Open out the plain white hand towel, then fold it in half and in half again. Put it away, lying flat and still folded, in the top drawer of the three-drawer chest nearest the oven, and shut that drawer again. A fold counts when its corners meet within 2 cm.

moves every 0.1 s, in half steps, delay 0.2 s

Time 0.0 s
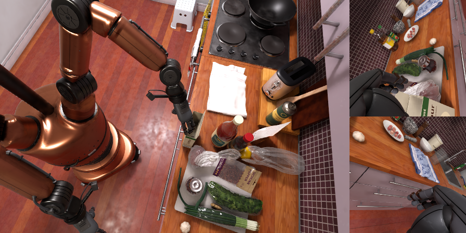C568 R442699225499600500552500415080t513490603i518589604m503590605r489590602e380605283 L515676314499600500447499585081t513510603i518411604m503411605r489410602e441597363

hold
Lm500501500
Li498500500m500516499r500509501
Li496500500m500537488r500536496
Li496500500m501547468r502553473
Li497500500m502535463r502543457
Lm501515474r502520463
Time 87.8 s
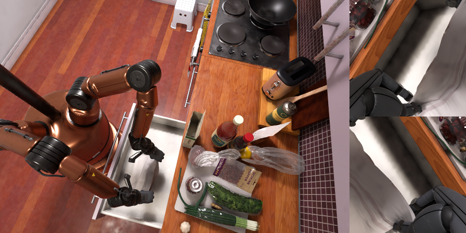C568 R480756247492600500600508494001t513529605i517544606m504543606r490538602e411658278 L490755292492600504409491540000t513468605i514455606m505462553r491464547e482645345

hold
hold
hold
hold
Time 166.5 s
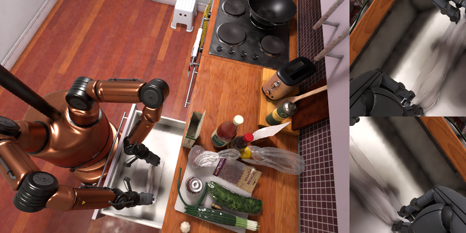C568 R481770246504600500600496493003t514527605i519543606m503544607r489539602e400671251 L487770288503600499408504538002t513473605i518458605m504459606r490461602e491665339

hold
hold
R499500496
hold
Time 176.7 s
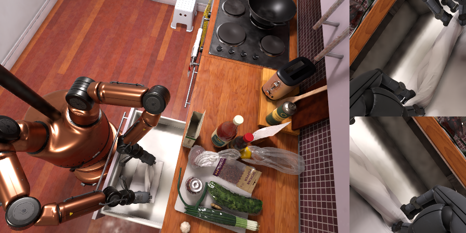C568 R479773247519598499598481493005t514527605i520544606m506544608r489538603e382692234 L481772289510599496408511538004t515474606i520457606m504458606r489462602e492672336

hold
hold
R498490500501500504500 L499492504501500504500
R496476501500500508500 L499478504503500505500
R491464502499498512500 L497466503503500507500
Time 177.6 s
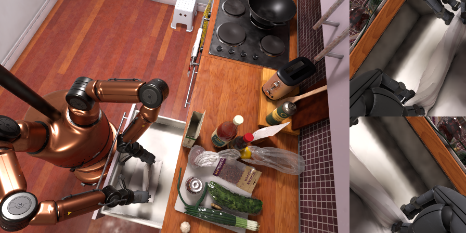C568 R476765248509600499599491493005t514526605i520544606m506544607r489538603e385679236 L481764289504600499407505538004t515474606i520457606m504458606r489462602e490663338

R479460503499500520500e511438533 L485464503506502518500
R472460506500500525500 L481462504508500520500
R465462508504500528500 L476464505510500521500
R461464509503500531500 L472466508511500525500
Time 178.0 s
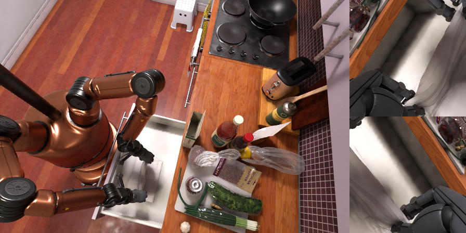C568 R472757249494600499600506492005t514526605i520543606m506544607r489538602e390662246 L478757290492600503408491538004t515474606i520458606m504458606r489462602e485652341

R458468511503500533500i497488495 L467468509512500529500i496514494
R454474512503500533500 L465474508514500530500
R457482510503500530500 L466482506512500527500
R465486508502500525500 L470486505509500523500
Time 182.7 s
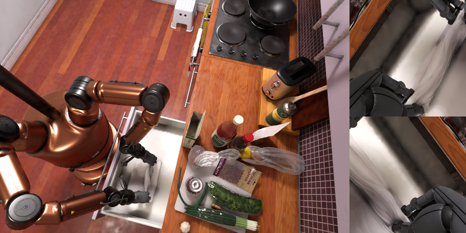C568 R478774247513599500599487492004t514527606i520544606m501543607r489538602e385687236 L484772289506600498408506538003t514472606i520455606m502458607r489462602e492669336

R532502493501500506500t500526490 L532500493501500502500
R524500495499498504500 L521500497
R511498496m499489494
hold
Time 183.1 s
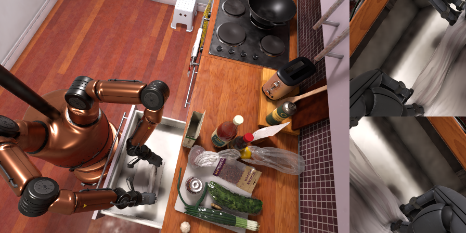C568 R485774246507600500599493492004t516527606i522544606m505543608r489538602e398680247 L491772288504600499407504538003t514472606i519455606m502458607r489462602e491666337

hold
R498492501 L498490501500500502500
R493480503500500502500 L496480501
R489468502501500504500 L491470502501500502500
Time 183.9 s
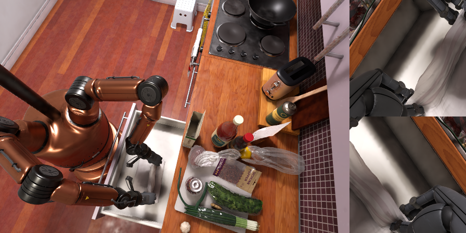C568 R483766246503600500600497492004t516526606i522543606m506542608r489538602e404668257 L489765288501600500407501538003t514472606i519455606m502458607r489462602e489659339

R463456510503500523500i494486494e520458583 L464458506508502518500
R459460509502500525500e514468573 L461460508510502521500
R457464510502500527500e510476564 L459464507509500523500
R457470510502500527500e509486558 L457468509511500525500
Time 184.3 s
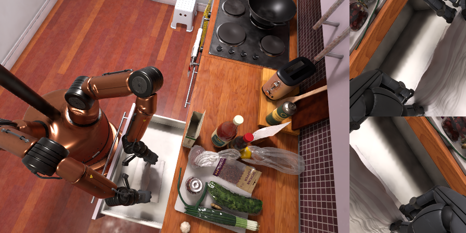C568 R475757248487599501599513493004t516526606i521543606m506542607r490538602e410656276 L481756290488599506408486538003t514473606i519456606m502459606r489462602e484647340

R458478511502500529500i495486494e509496549 L457476510512500527500
R463484508502500527500e508502539 L463482508511500525500
R470486505501500523500e506504526 L470486505508500520500
R483492504501498515500 L481492504505500513500
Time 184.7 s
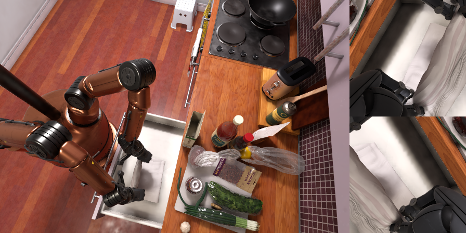C568 R467751250470595502595530493004t515525606i521543606m505541607r490538602e412653288 L473750291472595512412469536003t514473606i519456606m503459606r489462602e477637341

hold
hold
hold
hold
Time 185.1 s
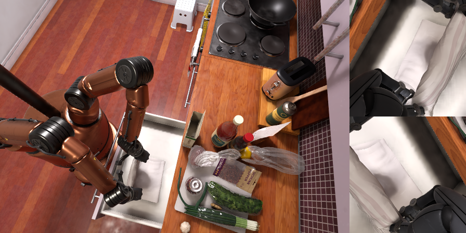C568 R462749251460592503591540493004t515525606i520542606m505541606r490538602e412653292 L468748292462591516416459535003t514473606i519457606m503459606r489462602e475635341

R509506498500500492500 L508508500498500491500
R519516496498500481500 L519516498494500482500
R526526494498500475500 L526524496489500477500
R530530493499500469500 L530530497488500473500
R532534493498500465500 L530534495487500468500
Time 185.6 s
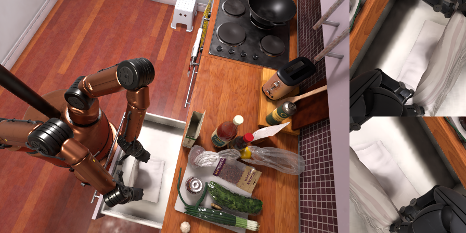C568 R465751251466594502594534493004t515525606i521542606m505541607r490538602e412653290 L470750292468594514413465536003t514473606i519457606m503459606r489462602e476637340

R528536492498502465500 L528532494487498468500
R521536497498500471500e443526355 L522526495488500473500
R513522497499500479500 L513520497490500479500
R511514498499498485500 L511516496493500484500
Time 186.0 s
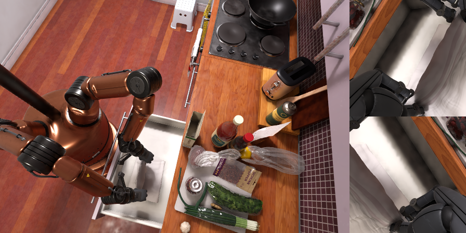C568 R472759249490599501599510493004t515525606i521543606m506541607r490538602e407654273 L478758291489599505408488537003t514473606i519456606m502459607r489462602e483647338

R513508495498498483500e426592384 L513516499493500484500
R521508490497500479500e426608401 L516520500492500482500
R524514485498504475500 L517524496492500482500
R523524491500502475500 L519526496494500482500
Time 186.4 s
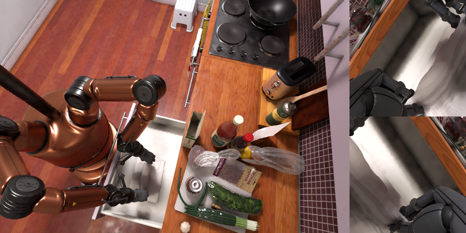C568 R474764249500600500600500494004t515526606i521543606m506542607r490538602e392667244 L481761290502600500407502538003t514472606i519456606m502458607r489462602e487656336

R520526494499500479500 L518526500493500484500
R512522494499500487500 L510522500
R500520498500500498500 L500520502500500500500
R493518503501500506500 L493518503504500507500
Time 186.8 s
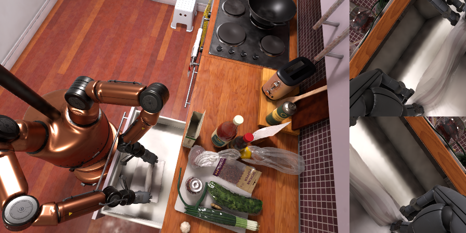C568 R480768247517599498598483493004t515526606i521543606m506542607r490538602e383688234 L485767289515599494409516538003t514472606i520455606m502458607r489462602e491666334

R491516504500500510500 L491516504506500512500
R491512502500500508500 L491512504504500511500
R491510502503500507500 L491510504504500509500
R494508501501500504500 L493508503
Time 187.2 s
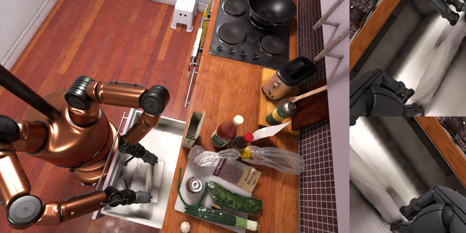C568 R480773247516599498598484493004t515526606i521543606m506542608r490538602e384690235 L484771289512599495408513538003t514472606i520455606m502458607r489462602e491669334

L497506503501500502500
R496504499500500502500
hold
hold
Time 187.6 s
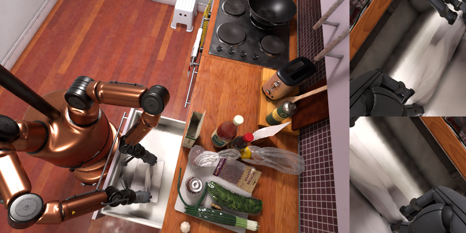C568 R479773248513599499599487492004t515526606i521543606m506542607r490538602e385688236 L483773289508600497408509538003t514472606i520455606m502458607r489462602e491669334

R498506500500500502500 L500504502501500502500
R500506500501500504500t499520493i496491496m498494496r499506501 Lt500481493i497511495m501503497r499494501
R500506500501500506500t498499499i498509501m497513500r498522503 L501506502503500505500t498502499i499491501m500485501r497478503
R502508500500500508500t497480499i499529501m498531499r498533501 L503506503503500507500t498522499i500475500m500471500r499465501
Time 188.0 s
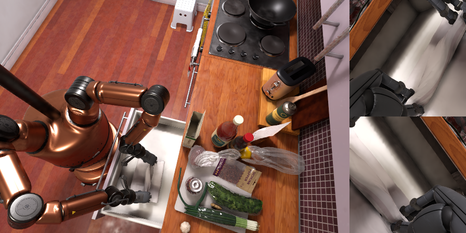C568 R478773248512599499599488492004t515526606i521543606m506542607r490538602e386687236 L483773289508600497408509538003t514472606i520455606m502458607r489462602e491669334

R504508499500498508500t498474499i500530499m500533498r499532499 L506506501503500507500t498528499i499474499m501471499r500471499
R506506499500498508500t498472498i498526497m501523497r502519497 L506506499503500505500t499529498i499474497r502484498
R506506501500500508500t498477497i498511497m501510498r502509498 L504504499503500505500t499521497i499487498m501489498r502491498
R506504501500500508500t498483497i499503499 L504502499503500505500t499515497i500495499
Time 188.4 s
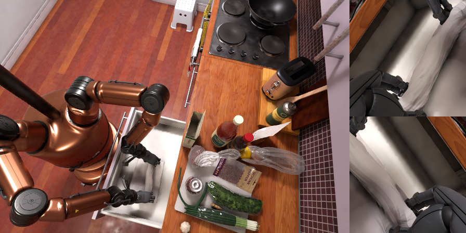C568 R479774248507600499599493493040t514515605i519567608m503568607r487569604e390683240 L484774290504600498408504538040t513487605i518435607m502433607r488431604e491668335

R506504499501500506500t498489497 L506502499501500504500
R508502500501500504500 L506502499t498504499
R507500497t498499499 L506500499t498500500
R507498497t498502500 L504500499502500500500t498497500
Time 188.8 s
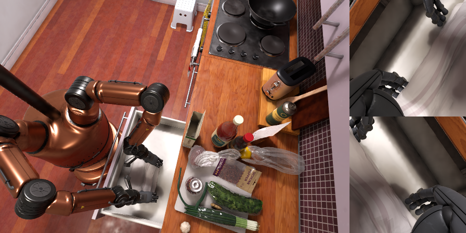C568 R480775247501600500600499492072t513493602i518578605m504578605r489577602e397678246 L485774289500600500407500538073t514507603i518422605m503422605r489423602e491667335

R507500497t498505501 L504500499t498495501
R508500500t498507502 L506500499t499494501
R506500499t499507501 L506500499t499494501
R506500499t500507501 L506500499t499494500
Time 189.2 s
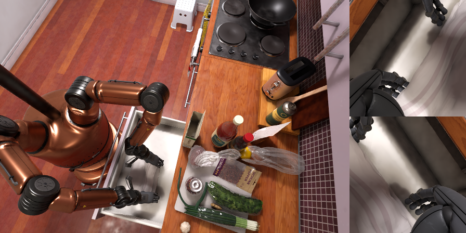C568 R481775247500600500600500492073t512492602i518578605m504578605r489577602e399678249 L486775289500600501407499538072t513507602i518422605m503422605r490422602e491666335

R506500499t500506500 L506500499t499495500
R506500499t500505500 L506500499
R507502497t500504500 L506500499t500497501
R509500498t500503501 L504500499t500497501
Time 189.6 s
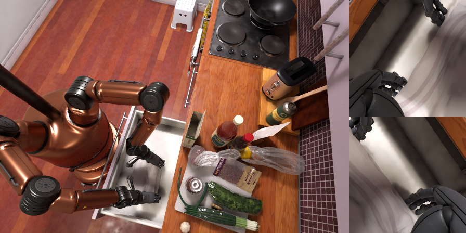C568 R483775247500600500600500492065t512500603i518578605m504578605r489577602e399679248 L487775289500600501407499538065t512500603i518422605m503422605r490422602e491666336

R507500497t501502501 L506500499t501497500
R506502499 Lt501497500
Rt501503500 L504500501
R502498500 L502496500
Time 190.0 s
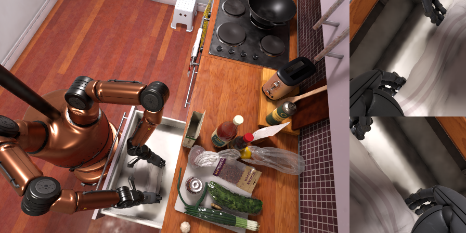C568 R484775247500600500600500493063t512502604i518578605m504578605r489577602e399681248 L488775289500600501407499538063t512498604i518422605m503422605r490422602e491666336

R500484500 L500484500t501499501
R500470500t501501501 L498470500
R498462500 L496462499t500501501
R498460501t500498500 L496460501t500503500
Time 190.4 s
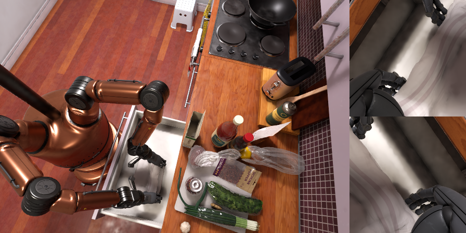C568 R485774247500600500600500493061t513504604i518578605m504578605r489577602e399681248 L489773289500600501407500538061t513496604i518422605m503422605r490422602e490664336

R498460501t500497500 L498460501
R498464501 L498464500
R500476500 L498478500t500501500
R500492500t500499500
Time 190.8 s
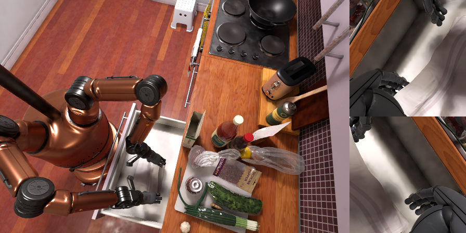C568 R484766247501600500600499493061t513504604i518578605m504578605r489577602e397674247 L489766289500600501407500538063t513498605i518422605m503422605r490422602e488656338

hold
hold
L500498500
Rt500506500i500494500m500495500r500495500 L500500500t500495500i500506500m500505500r500504500
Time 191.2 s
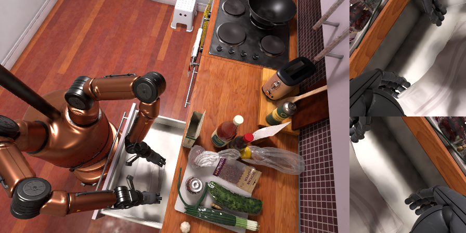C568 R484763247501600500600499492064t513501604i518578605m504578605r489577602e396673246 L488762289500600501407500538064t513499605i518422605m503422605r490422602e487653339

R498514500 L500512498
R498528500i500494500m500495500 L500526498i500506500m500505500r500504500
R500534500t500505500i500494500m500495500r500495500 L499532498t500496500i500506500m500505500r500505500
R500534500t500505500i500495500m500495500r500495500 L499532498t500496500i500506500m500505500e509530486
R498534500t500505500i500495500m500495500r500495500 L500532498t500496500i500506500m500505500r500505500
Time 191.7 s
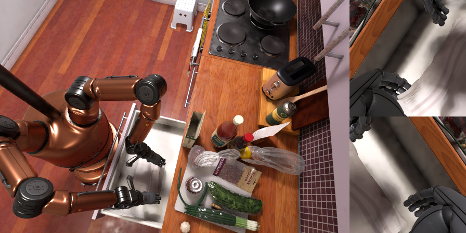C568 R484765246501600500600499493053t513506604i518572605m504573605r489573602e397674247 L489765289500600501407500538055t513495605i518428605m503427605r490426602e488656338

R498532500t500505500i500495500m500495500r500495500 L499530498t500496500i500505500m500505500r500505500
R500518498i500495500m500495500r500495500 L500518500t500496500i500505500m500505500r500505500
Rt500504500i500495500m500496500r500495500 Lt500496500i500505500m500505500r500505500
R498500500t499504500i500495500m499496500r500495500 Lt500496500m500505500r500505500
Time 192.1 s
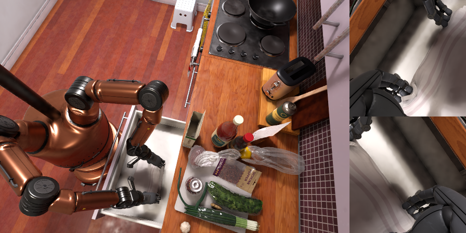C568 R484773246500600500600499493040t513512604i518564605m504566605r489566602e399679248 L488772288500600501407500538043t513490605i518435605m503433605r490433602e490663335

Rt499504500i500495500m499496500r500494500 Lt500496500i500504500m500505500r500505500
Rt499504500i500495500m500496500r500494500 Lt500496500i500504500m500505500r500506500
Rt500504500i500495500m500496500r500494500 Lt500495500i500504500m500505500r500506500
Rt500505500i500495500m500496500r500494500 Lt500495500i500505500m500505500r500506500
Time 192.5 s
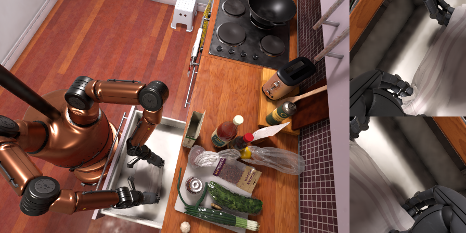C568 R484774246501600500600499493031t513516605i518559605m503561605r489559602e399680248 L488773288500600501407500538034t513486605i518440605m504439605r490439602e490664335

Rt500505500i500495500m500496500r500494500 Lt500495500i500505500m500505500r500506500
Rt499505500i500495500m500496500r500494500 Lt500495500i500505500m500505500r500506500
Rt499506500i500495500m500496500r500494500 Lt500494500i500505500m500505500r500506500
Rt499506500i500494500m500496501r500494500 Lt500494500i500506500m500506500r500506500
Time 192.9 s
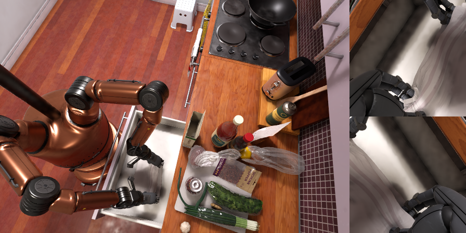C568 R484774246501600500600499493022t513520605i518553605m503556605r489552603e399680248 L488773288500600501407500538024t513481605i518444605m504445605r490447603e490664335

Rt500507500i500494500m500496501r500494500 Lt499494500i500506500m500506500r500506500
Rt500508499i500493499m500495500r500494499 Lt499493499i500507499m500506499r500506500
Rt500509499i500492499m500494499r500494499 Lt500492499i500508499m500507499r500506499
Rt500504499i499492498m500494499r500494500 Lt500492499i500508499m500506499r500506499
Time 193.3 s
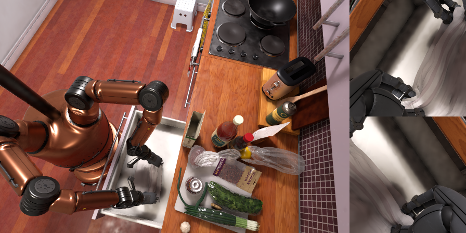C568 R484774246501600500600499493014t513524606i518549606m503551606r489545603e399680248 L488773288500600501407500538014t513476605i518448606m504451606r490454603e490664335

R500500500i499497499m500494500 Lt500497499m500506499r500505500
Rm500494500 Li499502499m500507499
Rm500494500 Lm500507499r500502500
Rm500493499 Lt500491498i499505498m500502498
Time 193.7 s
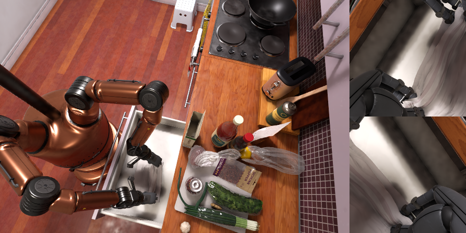C568 R484774246501600500600499493010t513523606i518546606m503546606r489539603e399680248 L488773288500600501407500538010t513476606i519453606m503455606r489461602e490663335

Rt500510498i500494498m501497498 Lt501483496i499510497m501503497
Rt501519495i499489497m501496497 Lt502476492i499514495m501505496
Rt501526492i499486495m501494496 Lt502475491i499514494m501507496
Rt502526491i499485494
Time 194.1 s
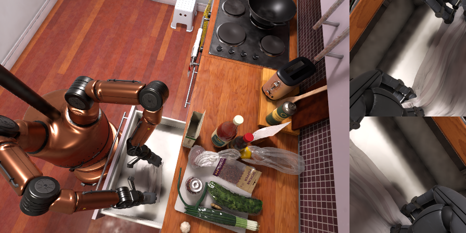C568 R484774246501600500600499493008t513523606i518546606m503543606r489538603e399680248 L488773288500600501407500538007t513474605i518453606m503456606r489462602e490663335

Rm500492496
Rt501525490 Li499513495
Rt501527490m501490496
R496490501500500502500i493488495 L496492501500500502500
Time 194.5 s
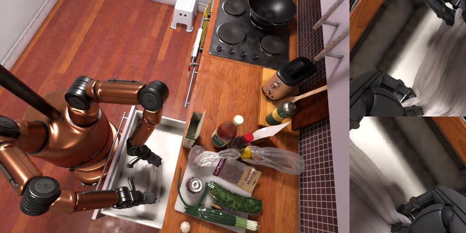C568 R484774246501600500600499493005t514525606i523543606m503543606r489538603e399680248 L488773288500600501407500538005t513473605i518455605m504456606r489462602e490663335

R493480503499500504500 L493480503501500504500
R491470502501500506500 L489470502503500505500m500508496
R487462503501500506500t501528490i493487495 L487464501503500507500
R481460504502500509500 L483462504504500509500i498513495
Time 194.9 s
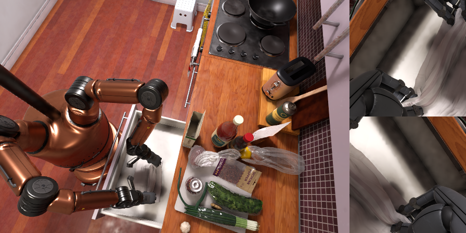C568 R483771247498600500600502492004t514525606i523542606m502542606r489538603e398678248 L487770289498600501407497538005t513473605i519455606m504456606r489462602e489661336

R476464507501498513500i494486494m502491496 L478466507504500511500
R465472508500498516500 L467474509505500513500
R459482509501500521500m501490495 L459482509508500518500t502476491i496512495
R457492510501500521500 L457490510510502521500
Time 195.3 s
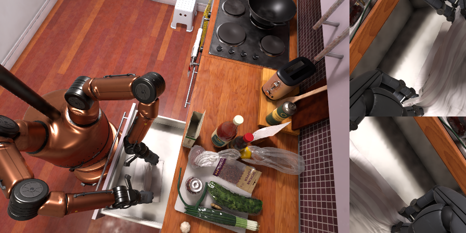C568 R479764248492600501599508493004t513525606i519543606m503542606r489538603e395672246 L484763289492600503408491538004t513473605i520456606m504457606r489462602e486652337

R457502510501500521500 L457500510510502521500
R461512509501500521500t501529489 L463514510508500518500
R468522507502500517500 L470522507507500516500
R476524505501500513500 L478524505506500512500i500513495m500507497
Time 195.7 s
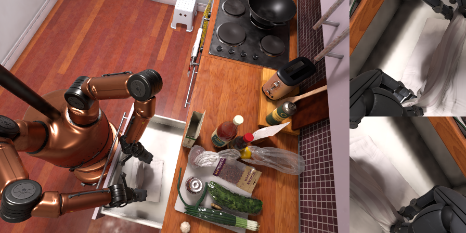C568 R468762250475597501597525493004t514524606i520542605m507541606r489538603e393668245 L473761292476597510411474537004t512473605i517456606m504457605r489462602e483647337

R481518504500500510500 L483520504504500509500
R489510504 L489512504
Lt502475491
Lm501507497
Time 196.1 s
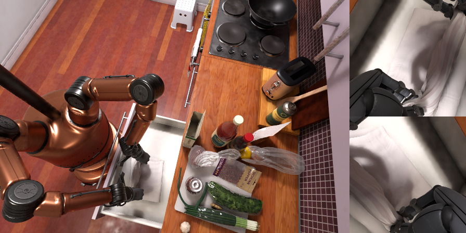C568 R463766251467594502594533493004t514524606i520542605m507541606r489538603e393669245 L468766293468594513413466536004t513474605i519457606m503458606r489462602e485651335

Li497512495
hold
Rt500523492i496492496m497496497r500505500 Lt501481493i497507497m499502498r499495501
Rt499508497i497505500m497508499r499511500 Lt500495497i499494500m499492499r499486501
Rt499497498i499515501m499515500r499521501 Lt499505499i499485501m499486500r499484500
Rt500495499i500517500m499518500r500514500 Lt499508499i499485499m500487499r500485499
